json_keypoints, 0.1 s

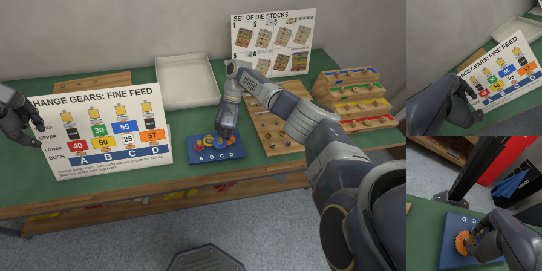R 512 -223 64, 0 0 -100, -85 52 0, 7, tips 15 30 124, 15 61 125, 6 44 74, -10 40 65, -21 39 59. L 423 258 348, 0 0 -100, -100 0 0, 14, tips 15 -27 124, 15 -67 126, 7 -44 74, -10 -40 66, -21 -39 59. Base. Head -14 54. Camera 104 -17 683, 56 -14 -81, -25 -97 0
{"right": {"points": [511.5, -222.7, 184.3, 523.2, -229.8, 64.3, 499.9, -215.7, 64.3], "thumb": [14.8, 30.2, 124.1], "index": [15.4, 61.3, 125.2], "middle": [6.2, 43.7, 73.5], "ring": [-10.0, 40.3, 65.0], "little": [-21.2, 39.2, 58.8]}, "left": {"points": [422.8, 257.8, 467.6, 405.8, 258.3, 347.6, 439.6, 258.4, 347.6], "thumb": [15.2, -26.7, 124.4], "index": [15.2, -67.4, 125.5], "middle": [6.5, -43.7, 73.8], "ring": [-9.8, -40.0, 66.0], "little": [-21.0, -38.5, 59.5]}, "base": [0.0, 0.0, 0.000], "head": [-0.249, 0.950]}

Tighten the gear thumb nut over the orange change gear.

{"right": {"points": [511.6, -222.8, 183.9, 519.3, -229.1, 63.9, 503.6, -216.7, 63.9], "thumb": [15.9, 42.0, 121.2], "index": [17.3, 51.6, 122.4], "middle": [6.2, 43.7, 71.2], "ring": [-10.0, 40.3, 62.0], "little": [-21.1, 39.2, 56.7]}, "left": {"points": [423.0, 257.6, 467.6, 406.1, 258.2, 347.6, 439.6, 258.3, 347.6], "thumb": [15.1, -26.8, 124.4], "index": [15.1, -66.8, 125.5], "middle": [6.4, -43.0, 73.8], "ring": [-9.9, -40.4, 65.8], "little": [-21.4, -39.0, 58.7]}, "base": [0.0, 0.1, 0.000]}
